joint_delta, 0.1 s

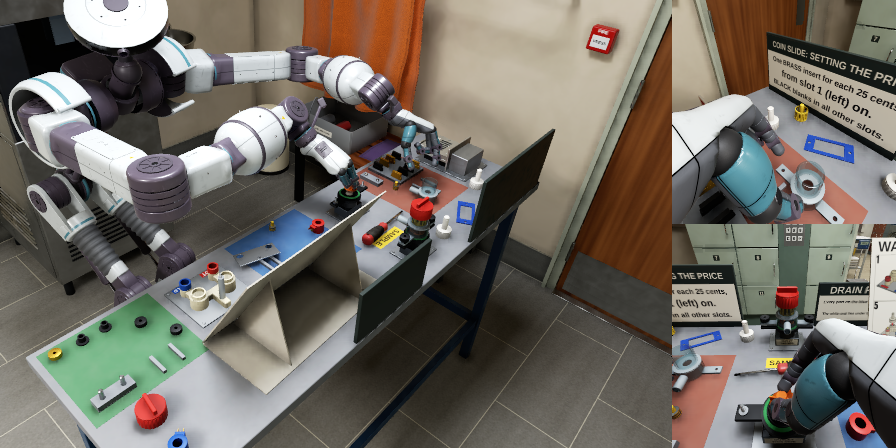R joints 129 17 -91 108 47 -86 132, 758 185 107, 26 45 -85, 88 -48 2, 2, tips 24 42 152, 24 73 155, 8 56 78. L joints 113 63 -72 98 50 -68 98, 894 405 108, 40 -35 -85, -66 -75 0, 38, tips 21 -18 153, 21 -98 155, 9 -54 93. Torso joints 327. Base. Camera 1271 -977 915, -34 72 -60, 88 47 6

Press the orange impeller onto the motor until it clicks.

R502502512497515499492498t499505499i501493498m500500501 L500500500500500500500499t500500500m500500500 B500500500
